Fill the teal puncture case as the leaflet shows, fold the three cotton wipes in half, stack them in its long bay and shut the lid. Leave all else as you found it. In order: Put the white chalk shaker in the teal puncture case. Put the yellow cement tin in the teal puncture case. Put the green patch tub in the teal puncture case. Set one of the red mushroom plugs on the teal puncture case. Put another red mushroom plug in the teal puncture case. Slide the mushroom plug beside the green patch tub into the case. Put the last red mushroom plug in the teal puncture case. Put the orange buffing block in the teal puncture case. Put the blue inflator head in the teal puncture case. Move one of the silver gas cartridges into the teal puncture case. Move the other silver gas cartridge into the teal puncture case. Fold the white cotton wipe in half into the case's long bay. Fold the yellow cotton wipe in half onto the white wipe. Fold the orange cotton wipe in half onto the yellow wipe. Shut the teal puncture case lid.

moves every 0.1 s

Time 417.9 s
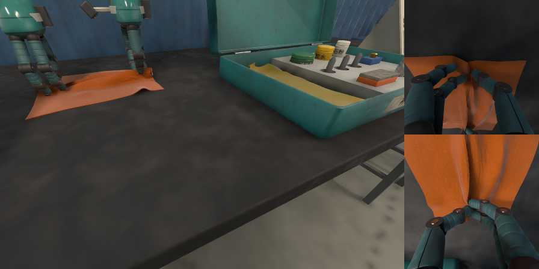C538 R463531357500600500461500592000t500493641i512503644m488504645e528475320 L420533340501600499461501592015t500507647i512466647m488484647e419454269 E474537

Lt500477487i500518496m500518493
Lt500471479i500526492m500526488
Lt500477483
Lt500481486i500516495m500521490
L500504500
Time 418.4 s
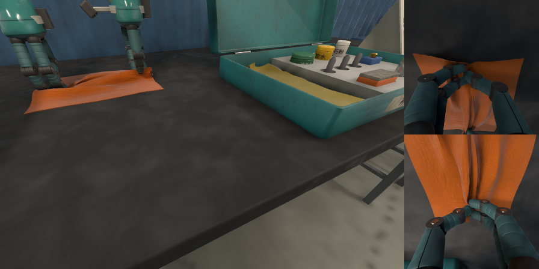C538 R463531357500600500461500592000t500493641i512503644m488504645e528474320 L420534339501600498461502592000t500494640i512482643m488492644e419455269 E474537

hold
hold
L500505500i500513496
Lt500480486
hold
hold
Li500514495m500521490
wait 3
L500500500
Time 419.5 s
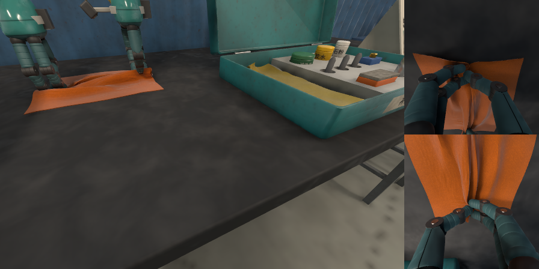C538 R463531357500600500461500592000t500493641i512503644m488504645e528475320 L420534339501600498461502592000t500494641i512481644m488492645e419455269 E474537

L500499499
L499497500t500480485m500521490
L499495500t500482487i500515495
L500493500
L500494500
